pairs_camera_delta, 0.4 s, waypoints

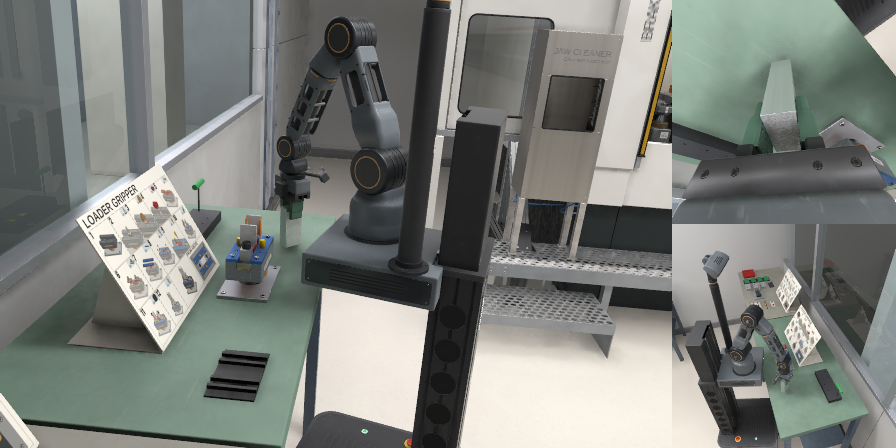R -125 -32 1659, -6 94 35, 67 30 -68, 28. Base. Camera 1516, 6 -94 -34

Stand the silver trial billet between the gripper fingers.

position x=+1 y=-101 z=-59 rotation rx=+1.2 ry=-12.6 rz=-4.7 grip=-13 | base forward=+0 left=+0 turn_left=+0.0
